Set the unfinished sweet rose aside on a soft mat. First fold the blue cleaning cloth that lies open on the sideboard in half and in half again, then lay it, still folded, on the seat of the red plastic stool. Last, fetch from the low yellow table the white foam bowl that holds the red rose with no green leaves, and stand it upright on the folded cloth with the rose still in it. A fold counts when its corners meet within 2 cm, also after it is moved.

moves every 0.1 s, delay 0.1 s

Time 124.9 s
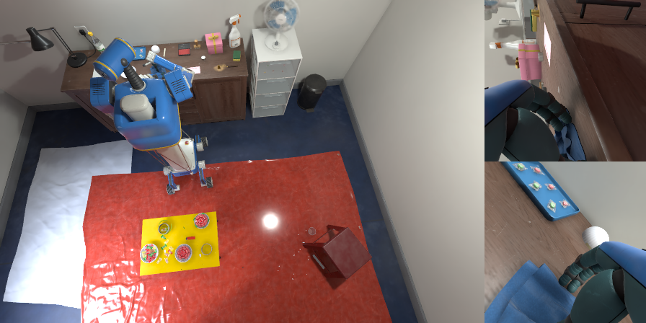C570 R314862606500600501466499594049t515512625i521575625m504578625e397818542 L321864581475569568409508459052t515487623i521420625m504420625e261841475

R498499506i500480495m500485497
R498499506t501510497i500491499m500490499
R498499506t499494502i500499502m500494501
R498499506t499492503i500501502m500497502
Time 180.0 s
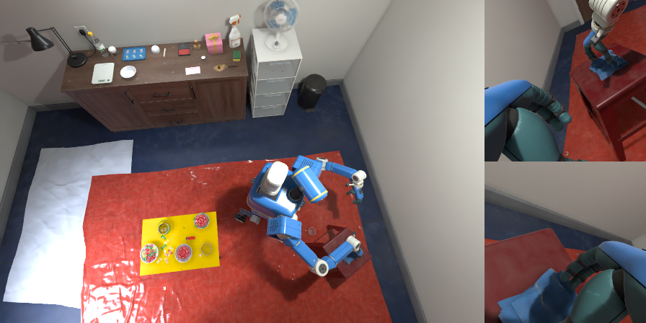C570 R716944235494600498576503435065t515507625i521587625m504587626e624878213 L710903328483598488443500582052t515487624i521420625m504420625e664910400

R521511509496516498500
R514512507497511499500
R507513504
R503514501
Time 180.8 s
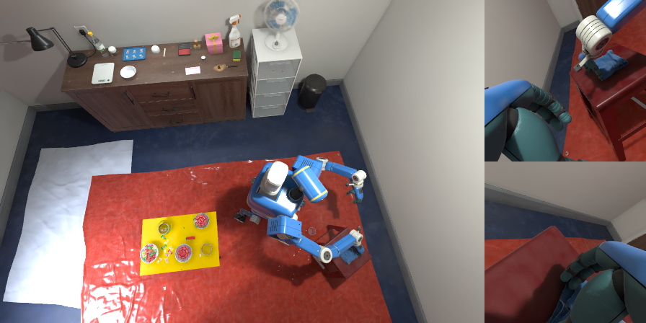C570 R725954238495600494563498422065t515507625i521587625m504587626e635884231 L710903328483598488443500582052t515487624i521420625m504420625e664910400

hold
R498500499501498496500
R498502499503497494500
R498503498503498495500
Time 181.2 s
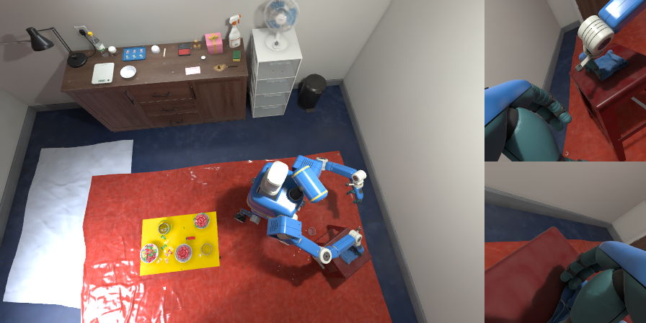C570 R724955238498600495564497423065t515507625i521587625m504587626e634884230 L710903328483598488443500582052t515487624i521420625m504420625e664910400

R499502500
hold
R499500500
hold
Rt500499500
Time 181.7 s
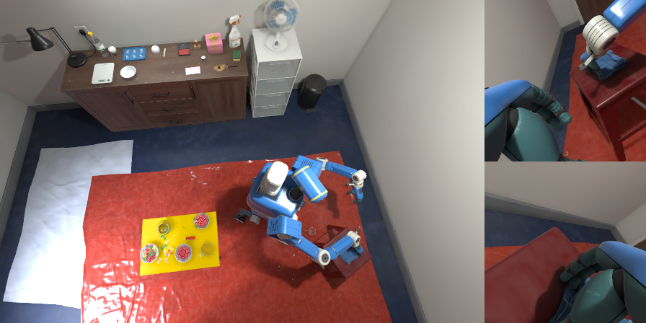C570 R724956238502600497565497424065t515507625i521587625m504587626e632886227 L710903328483598488443500582052t515487624i521420625m504420625e664910400

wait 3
R499500500t499499500
hold
Rt499499499
hold
hold
R500500498t500494500i500505500m500506500
R501500497t500493500m501507499
R501500497t500493500m501507499
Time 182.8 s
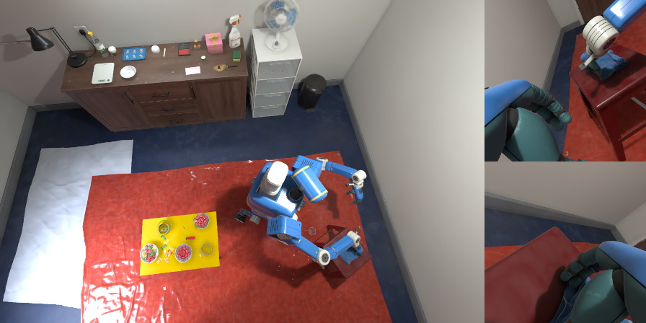C570 R725956238501600497565497424071t515504624i521590626m504590626e632886228 L710903328483598488443500582052t515487624i521420625m504420625e664910400

R501500498
Rm499500500
Rm499498500
hold
Rt500500501
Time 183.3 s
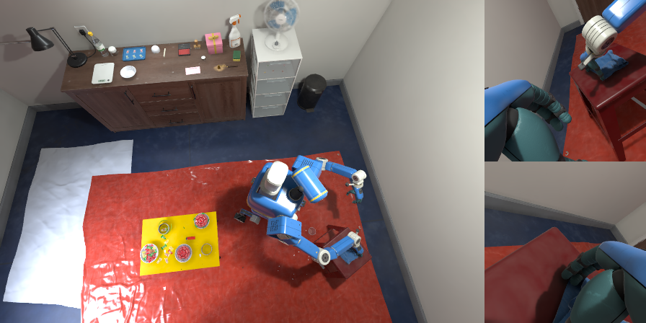C570 R725956237501600497565497424078t515499624i521592625m504593625e632885228 L710903328483598488443500582052t515487624i521420625m504420625e664910400

Rt500501501
hold
Rt501505500i500498500m500498500
R499500500t501504500
R499500501t501502500i500500501m500500501
Rt500499500i500503500m500502501
Rm500503500
R499500500t501498500
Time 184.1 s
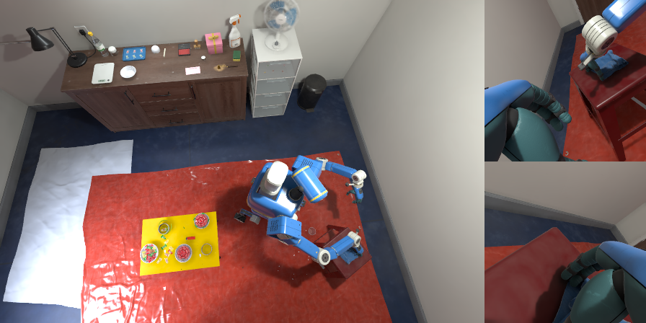C570 R725956238501600497565497424076t515501624i521592626m504592626e632885228 L710903328483598488443500582052t515487624i521420625m504420625e664910400

Ri500501500
hold
hold
Rt501497500i500502500m500502500
hold
Rt501497500
Rt500498500
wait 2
R499497501
R500494501t500503500i500498500m500498500
R500489501t500509501i500495501m500496500
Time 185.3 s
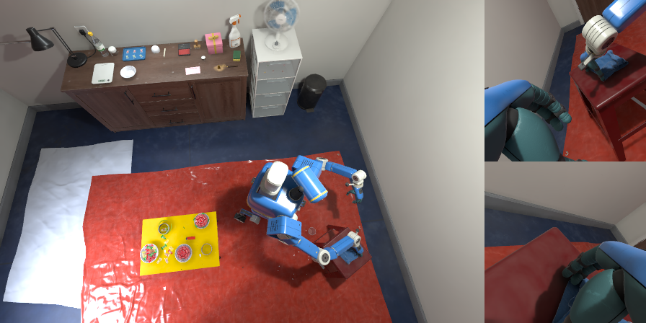C570 R725956238501600497565497424084t515497625i521595626m504596625e632885228 L710903328483598488443500582052t515487624i521420625m504420625e664910400

R500486500t500515501i500492501m501494500e503492497
R500490500t500498499i500502499m500502500
R500495500t500493499i500505499m500504500
hold
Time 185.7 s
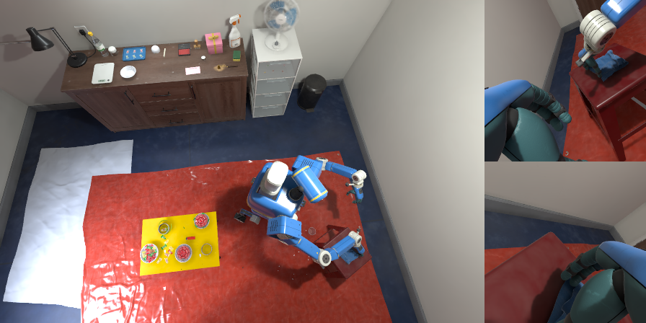C570 R725952238501600497565497424077t515502625i521594626m504594625e633883226 L710903328483598488443500582052t515487624i521420625m504420625e664910400

hold
hold
R499497497501494501500t500512500i500488500m500488500
R498496495502487502500t500512500
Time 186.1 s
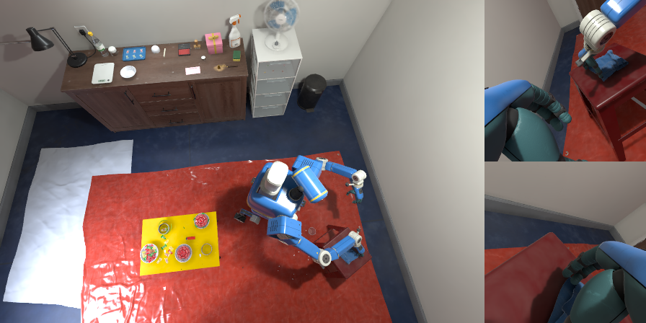C570 R725952238501600497565497424082t515499624i521595625m504595625e633883226 L710903328483598488443500582052t515487624i521420625m504420625e664910400

R497496492502484502500t500511500i500489500m500489500
R497497493502485501500t500504500i500498500m500498500
R497498494502486501500t501516498i500490499m500494499
R497499495502488502500t500504500i500497500m500498500
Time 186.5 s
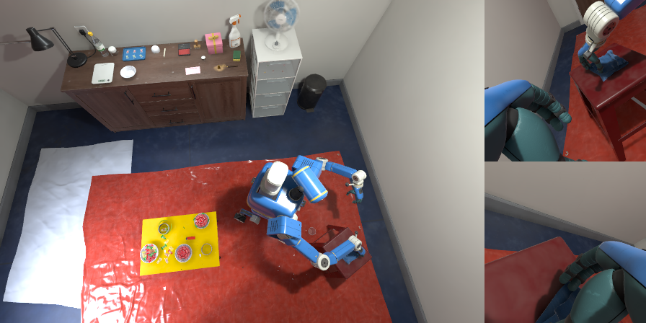C570 R724951235499600500580501440057t515511625i521583626m504583625e629882221 L710903328483598488443500582052t515487624i521420625m504420625e664910400

R498500497502492501500t501516498i500488499m500493499
R499501498501497500500t499493500i500504500m500501500
hold
Rt499490501m500503501
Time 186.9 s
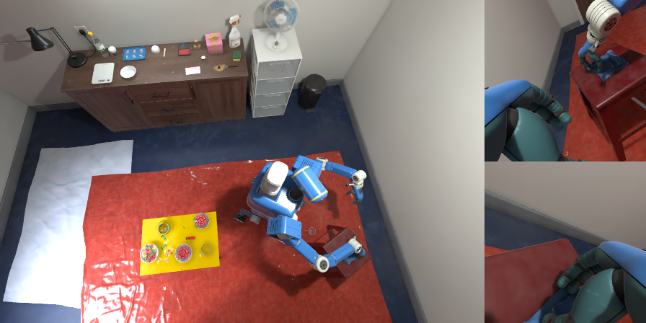C570 R724952234498600501585503448044t515519624i521577625m504579625e627881218 L710903328483598488443500582052t515487624i521420625m504420625e664910400

hold
hold
R499503500504501497500
R498506500507501494500
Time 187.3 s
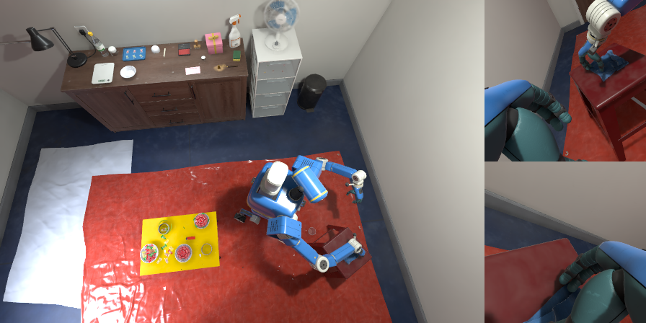C570 R724952234498600502585503448054t515512625i521581625m504581625e627882218 L710903328483598488443500582052t515487624i521420625m504420625e664910400

R498507499
R499505499502500498500
R500503500
R499502500
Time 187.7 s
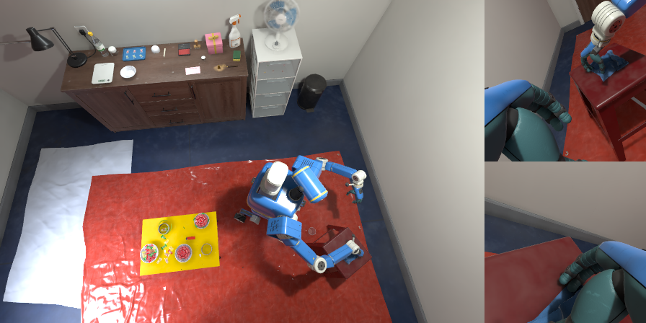C570 R724955235503600508585502447054t515512625i521581625m504581625e624884217 L710903328483598488443500582052t515487624i521420625m504420625e664910400

hold
hold
R499500501500502500500t500495500i500505500m500506500
R498499502500503500500t500493500i500507500m500510500
R497499503500504500500t501493500i500506500m500510500
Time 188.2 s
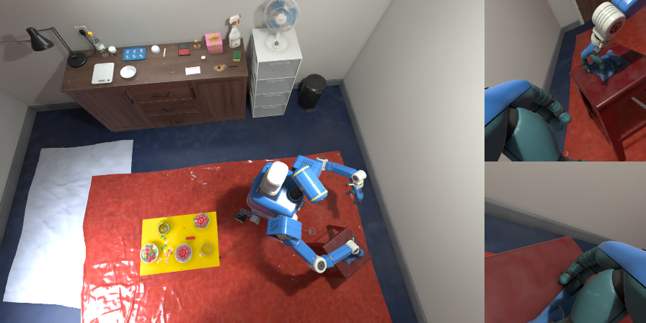C570 R724955235503600508584501447056t515511625i521583625m504582625e624885217 L710903328483598488443500582052t515487624i521420625m504420625e664910400

R497499502500504500500t501494500m500508500
R498500502500503500500t500498500
R499500502500503500500e503498502
hold
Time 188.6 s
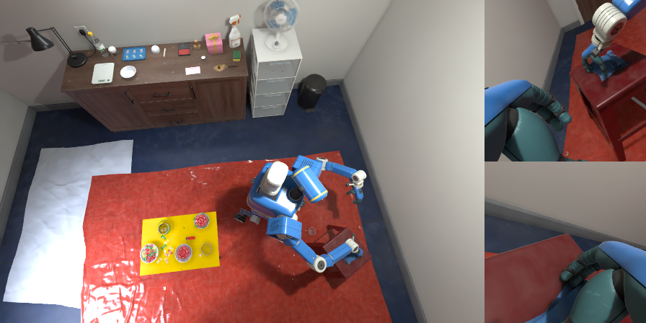C570 R723955236504600507582501442071t515504625i521588625m504592625e624885217 L710903328483598488443500582052t515487624i521420625m504420625e664910400

R499499501t500503500i500496500m500499500
R499499500501500500500t501509500i500493500m500496500
Rt501514500i500490500m500494500
Rt501510500m500494500
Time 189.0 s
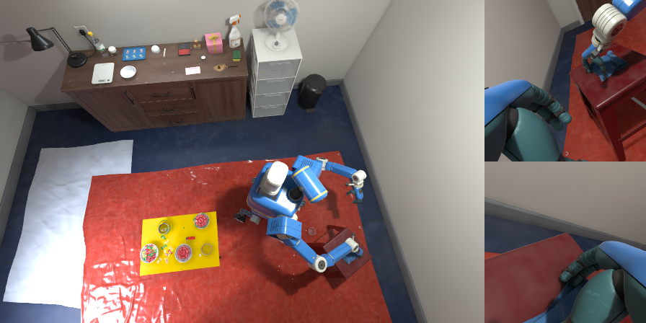C570 R723955236504600507581501441066t515507625i521585625m504591625e625885217 L710903328483598488443500582052t515487624i521420625m504420625e664910400

Ri500495500m500494500
Ri500497500m500494500
Rm500495500
Ri500498500m500496500
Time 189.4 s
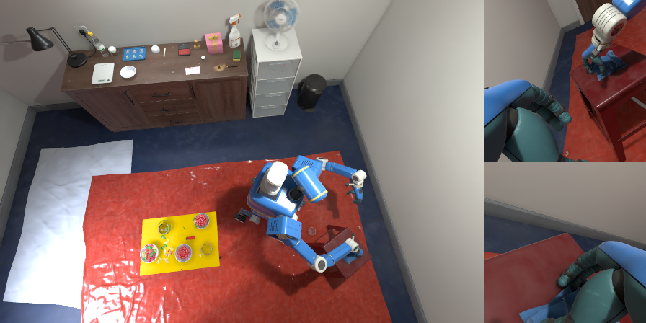C570 R723955236504600508581502441049t516516625i521577625m504584625e625885217 L710903328483598488443500582052t515487624i521420625m504420625e664910400

hold
Ri500498500m500498500
hold
R499498500498500497500m500498500
R498497501495501493500
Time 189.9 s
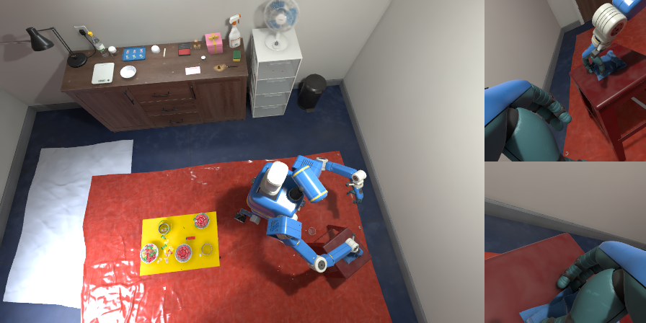C570 R723955236504600508581501441045t516517625i521574625m504580625e625885217 L710903328483598488443500582052t515487624i521420625m504420625e664910400

R497496501492501489500
R496496501490502487500
R497496502492501489500t499500500
hold
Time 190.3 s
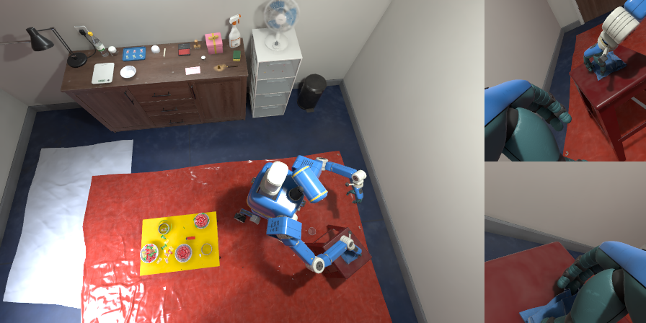C570 R722954236519598496578482440044t516517625i521574625m504579625e622887216 L710903328483598488443500582052t515487624i521420625m504420625e664910400

hold
hold
R500495499
R500490498
R501483496
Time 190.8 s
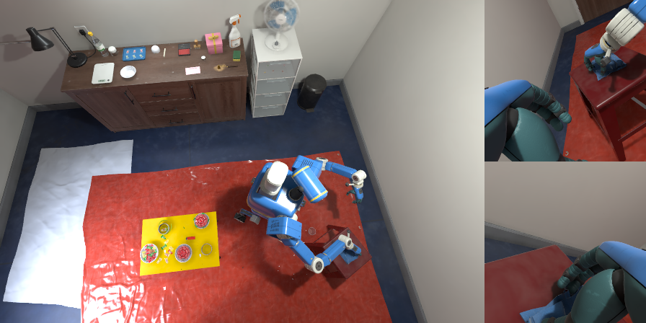C570 R722953236522597495578480441044t515517625i521574625m504579625e621888215 L710903328483598488443500582052t515487624i521420625m504420625e664910400

R499477494t500495500i500507500m500503501
R493473492500500502500t500488500i500515500m500510501e496483487
R485472490501500504500m500510500e492480482
R475475486504500510500
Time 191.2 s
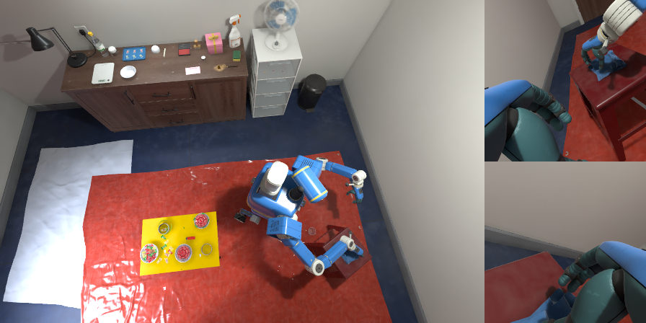C570 R722945234521598495578480441054t515512625i521581625m504582626e620884212 L710903328483598488443500582052t515487624i521420625m504420625e664910400

R466479484506499515500
R461480482507499518500
R462482483507499517500
R476488489504499511500
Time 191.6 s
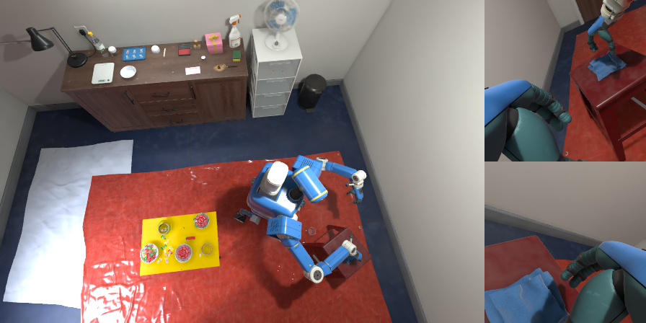C570 R709936228503600501580498441069t515505625i521589625m504589625e614875202 L710903328483598488443500582052t515487624i521420625m504420625e664910400

R490495496
hold
hold
hold
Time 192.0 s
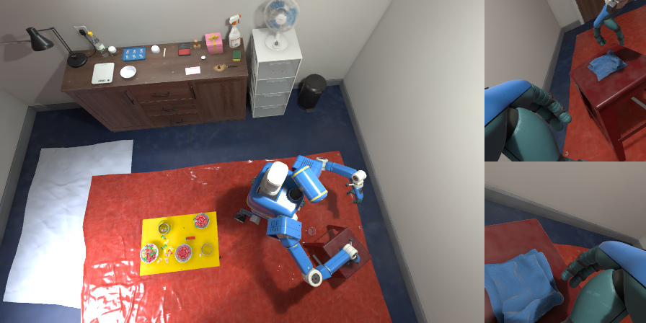C570 R702934225493600505581508441069t515505625i521589625m504589625e611872200 L710903328483598488443500582052t515487624i521420625m504420625e664910400

hold
R494494499506499496500 L503502494496496503500
R489489499512498492500 L506506487492492507500
R485487498514498490500e466498483 L507507484490490509500
R486487499514497490500e467496485 L506508484490490509500
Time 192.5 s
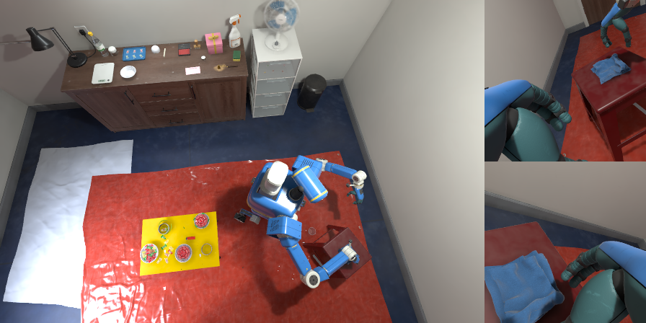C570 R700932225498599513582509443069t515505625i521589625m504589625e605872197 L711904325479596482439502579052t515487624i521420625m504420625e663912398

R486487499514497490500 L507508484490490508500
R486487500514497489500 L507508484490490508500
R486487500514497489500 L507508484490490508500
R486487499514497490500 L507508485490489508500
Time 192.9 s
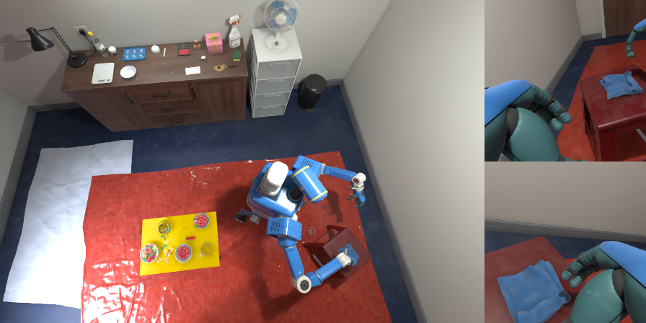C570 R695927226512594532585507448069t515505625i521589625m504589625e591871191 L714908318471589465428504569052t515487624i521420625m504420625e660917392

R487487499514497490500 L506508485490490508500
R487487499515497490500 L506508485490490509500
R486488500515497490500 L506508484490490508500
R486488500514497490500 L507509484490490508500
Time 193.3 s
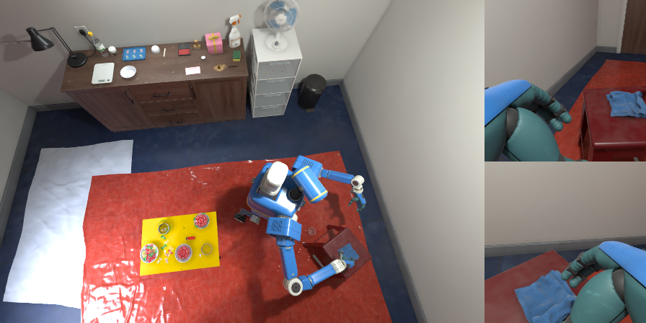C570 R690921226523583551588505453069t515505625i521589625m504589625e578870188 L717911311467579448418504557052t515487624i521420625m504420625e655921386

R487489500514497490500 L506509485490490508500
R488489500513498490500 L506508486491490508500
R493492499508499493500e489495499 L503504491494494505500
R497496500 L501501497
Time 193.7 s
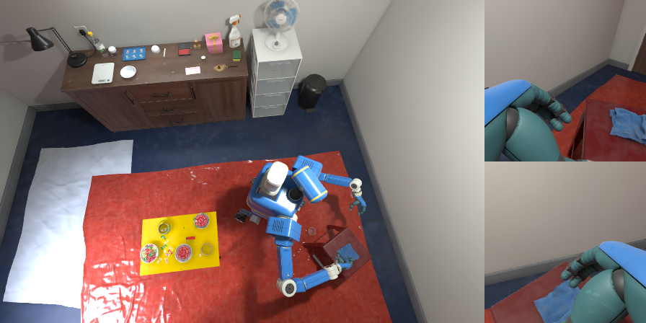C570 R685916226532565568590500457069t515505625i521589625m504589625e567868187 L720915303467565432410500543052t515487624i521420625m504420625e650926379

hold
hold
hold
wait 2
R500499502
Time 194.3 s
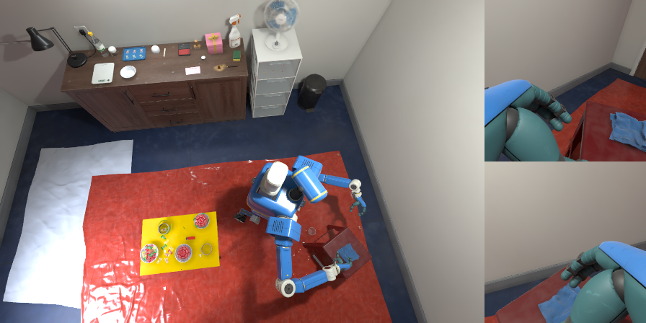C570 R685916226533564569591500458069t515505625i521589625m504589625e567867187 L720916303467564431410500543052t515487624i521420625m504420625e649926379

hold
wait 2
Lt500501501i500499501
Lt500506501i499492501m500510497
Lt500515501i497484501m501529479
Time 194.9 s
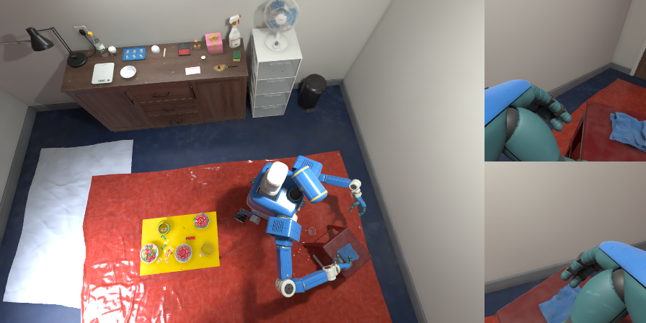C570 R685916227532564569591500458069t515505625i521589625m504589625e568867187 L720916303467564431410500543053t515487625i521419626m504420625e649926379

Lt500521499i495479498m502534460
Lt500519498i495484497m501521461
Lm501508475
Lm501501489
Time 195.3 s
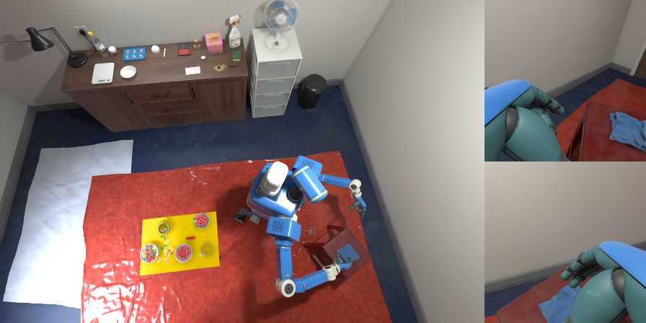C570 R685916227532564569591500458069t515505625i521589625m504589625e568867187 L720916303467564431410500543070t515510624i516396624m506455583e649926379

Li500499500m501501494
Lm500500496
hold
Rt500498500i500502500m500497500
Rt500494500i498507501m500483493
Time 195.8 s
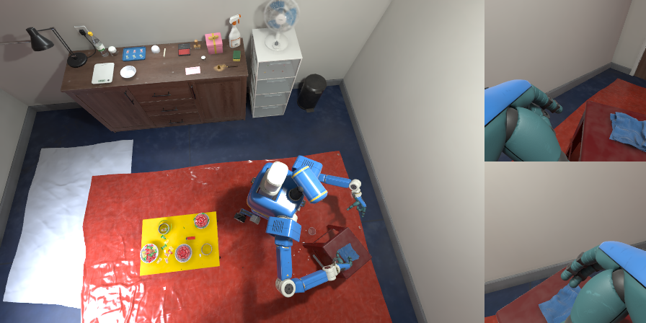C570 R685916227532564569591500458069t515505625i521589625m504589625e568867187 L720916303467564431410500543072t515512623i515394624m506456575e649926379

Rt500488500i496512500m501461474
Rt500486498i495513498m502461457
Rt500489498i498509498m500476464
Ri497505498
